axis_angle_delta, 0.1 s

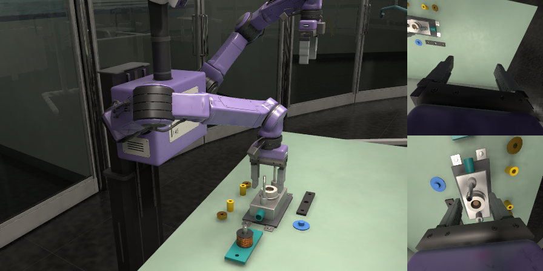R 473 -122 86, 0 -1 -100, -100 -4 0, 63. L 475 242 393, 0 0 -100, 0 100 0, 94. Base. Camera 793 -1079 609, -45 82 -35, 88 47 -3

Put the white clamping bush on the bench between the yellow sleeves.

right position: -0.1 1.5 -1.5; rotation: 0.96 0.28 -0.01 0.6
left position: 0.0 -0.1 0.0
base: 0.0 0.0 0.0
